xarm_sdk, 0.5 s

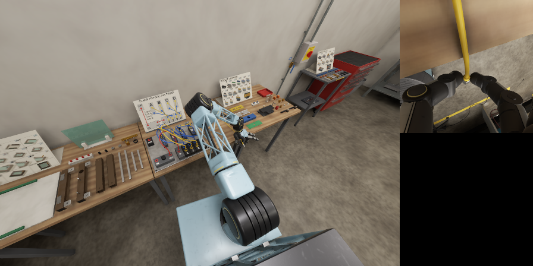R 607 -414 844, -20 -33 -92, -5 -94 35, 10, tips 0 -18 176, 30 125 157, 0 16 179, -30 124 157. Base. Head -17 49. Camera 15 180 1836, 63 -20 -75, -30 -96 0
arm.set_servo_cartesian([606.7, -413.8, 843.5, 159.2, 9.9, -6.6])
arm.set_gripper_position(57)
arm.move_thumb(0.0, -17.8, 176.2)
arm.move_index(30.3, 124.7, 156.8)
arm.move_middle(0.0, 15.7, 178.8)
arm.move_ring(-30.3, 124.4, 156.8)
base.move(0.0, 0.0, 0.0)
head.move(-17.2, 48.7)

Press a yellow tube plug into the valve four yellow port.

arm.set_servo_cartesian([606.6, -413.8, 843.5, 159.2, 9.9, -6.6])
arm.set_gripper_position(0)
arm.move_thumb(0.0, 5.6, 164.0)
arm.move_index(30.3, 110.4, 168.3)
arm.move_middle(0.0, -20.8, 157.5)
arm.move_ring(-30.3, 110.6, 167.8)
head.move(-17.1, 48.7)
